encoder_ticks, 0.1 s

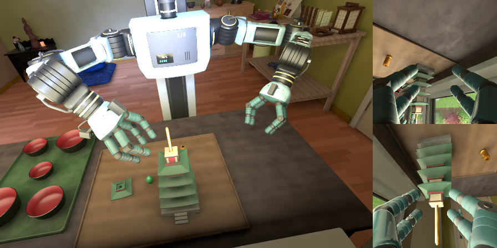R joints 90 42 -77 77 112 -74 -134, 588 -127 243, 14 60 -79, -98 22 -1, 43, tips 18 -30 131, 19 30 131, -19 28 131, -19 -29 131. L joints 62 74 -60 114 97 -60 -110, 499 217 170, 35 -51 -79, 82 57 0, 52, tips 18 34 131, 19 -34 131, -19 -34 131, -19 34 131. Torso joints 592. Base. Camera 943 -47 567, -78 6 -62, 14 99 -8
3067,2531,1175,2919,3325,1204,518,43,18,-30,131,19,30,131,-19,28,131,-19,-29,131,2750,2893,1370,3350,3152,1371,794,52,18,34,131,19,-34,131,-19,-34,131,-19,34,131,592,0,0,2048

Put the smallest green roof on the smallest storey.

3053,2620,1148,3059,3262,1302,684,43,18,-30,131,19,29,131,-19,28,131,-19,-29,131,2749,2893,1368,3350,3151,1373,794,51,18,34,131,19,-34,131,-19,-34,131,-19,34,131,593,0,0,2048
